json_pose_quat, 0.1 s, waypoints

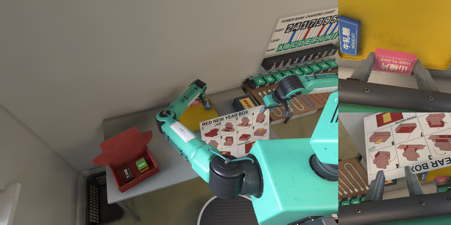R 432 -46 1146, 22 3 -98, -15 99 0, 37. L 752 255 867, 23 5 -97, -19 98 1, 69. Base. Camera -135 406 1872, 63 3 -78, -2 -100 -5
{"right": {"position": [0.432, -0.046, 1.146], "rotation": [0.111, -0.077, 0.991, 0.007], "gripper": 0.037}, "left": {"position": [0.752, 0.255, 0.867], "rotation": [0.115, -0.095, 0.989, 0.016], "gripper": 0.069}, "base": [0.000, 0.000, 0.000]}

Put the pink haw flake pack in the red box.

{"right": {"rotation": [0.111, -0.077, 0.991, 0.006]}, "left": {"position": [0.679, 0.311, 0.895], "rotation": [0.115, -0.086, 0.990, 0.015], "gripper": 0.061}, "base": [0.000, -0.001, 0.000]}
